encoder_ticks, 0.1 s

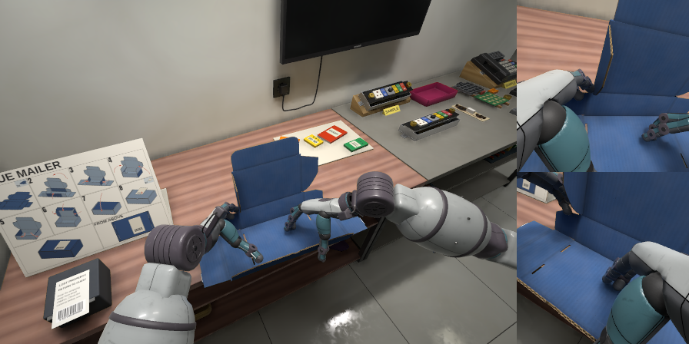R joints 45 33 -39 119 37 -72 47, 591 -19 35, -18 37 -91, 97 21 -11, 115, tips 26 -13 152, 30 124 155, 7 122 153. L joints 41 42 -22 114 61 -67 53, 640 138 101, -20 -68 -71, -97 1 26, 119, tips 21 41 132, 34 -157 134, 6 -157 134. Torso joints 465. Base. Camera 276 251 697, 67 -28 -69, -42 -91 -4
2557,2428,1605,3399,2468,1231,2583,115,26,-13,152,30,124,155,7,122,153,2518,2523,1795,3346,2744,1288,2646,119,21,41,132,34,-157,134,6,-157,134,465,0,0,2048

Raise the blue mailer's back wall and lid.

2557,2425,1601,3377,2485,1238,2571,101,22,-7,153,30,123,155,6,123,154,2535,2526,1771,3306,2767,1263,2605,119,21,41,133,33,-147,139,6,-157,135,464,0,0,2048
